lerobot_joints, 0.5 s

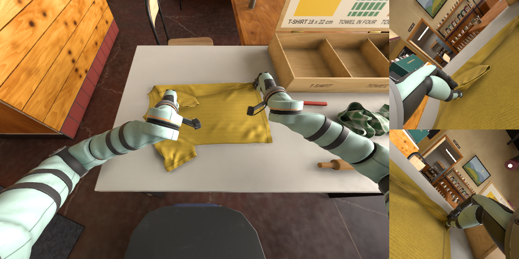R joints 43 58 -38 114 12 -65 91, 628 -236 790, 58 -1 -82, 82 2 58, 0, tips 13 32 106, 18 43 106, 5 42 105. L joints 54 30 -48 124 40 -126 116, 529 69 792, 33 0 -94, -94 -13 -33, 0, tips 12 -31 105, 16 -42 105, 4 -39 106. Torso joints 129. Base. Head 0 46. Camera 217 -1 1212, 46 0 -89, 0 -100 0
{"right_j1.pos": 42.7, "right_j2.pos": 58.1, "right_j3.pos": -38.4, "right_j4.pos": 114.4, "right_j5.pos": 11.6, "right_j6.pos": -65.5, "right_j7.pos": 90.8, "right_grip.pos": 0, "right_thumb_x.pos": 12.7, "right_thumb_y.pos": 32.3, "right_thumb_z.pos": 105.6, "right_index_x.pos": 17.6, "right_index_y.pos": 42.7, "right_index_z.pos": 105.6, "right_middle_x.pos": 5.0, "right_middle_y.pos": 42.4, "right_middle_z.pos": 105.0, "left_j1.pos": 54.0, "left_j2.pos": 30.5, "left_j3.pos": -48.4, "left_j4.pos": 123.7, "left_j5.pos": 40.1, "left_j6.pos": -126.4, "left_j7.pos": 116.0, "left_grip.pos": 0, "left_thumb_x.pos": 12.1, "left_thumb_y.pos": -30.9, "left_thumb_z.pos": 105.2, "left_index_x.pos": 15.7, "left_index_y.pos": -41.8, "left_index_z.pos": 105.3, "left_middle_x.pos": 4.3, "left_middle_y.pos": -39.2, "left_middle_z.pos": 106.2, "t1.pos": 128.5, "forward.pos": 0.0, "left.pos": 0.0, "turn_left.pos": 0.0, "pan.pos": -0.1, "tilt.pos": 45.9}

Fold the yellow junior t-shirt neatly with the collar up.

{"right_j1.pos": 41.8, "right_j2.pos": 58.1, "right_j3.pos": -38.2, "right_j4.pos": 114.9, "right_j5.pos": 10.2, "right_j6.pos": -65.3, "right_j7.pos": 91.3, "right_grip.pos": 0, "right_thumb_x.pos": 17.1, "right_thumb_y.pos": 66.9, "right_thumb_z.pos": 87.7, "right_index_x.pos": 15.7, "right_index_y.pos": 21.8, "right_index_z.pos": 94.6, "right_middle_x.pos": 4.0, "right_middle_y.pos": 32.7, "right_middle_z.pos": 99.5, "left_j1.pos": 53.6, "left_j2.pos": 30.9, "left_j3.pos": -49.0, "left_j4.pos": 124.4, "left_j5.pos": 38.9, "left_j6.pos": -126.0, "left_j7.pos": 116.2, "left_grip.pos": 0, "left_thumb_x.pos": 13.7, "left_thumb_y.pos": -47.9, "left_thumb_z.pos": 99.3, "left_index_x.pos": 16.2, "left_index_y.pos": -31.4, "left_index_z.pos": 101.5, "left_middle_x.pos": 4.2, "left_middle_y.pos": -32.7, "left_middle_z.pos": 102.6, "t1.pos": 128.5, "forward.pos": 0.0, "left.pos": 0.2, "turn_left.pos": 0.0, "pan.pos": 0.0, "tilt.pos": 45.9}
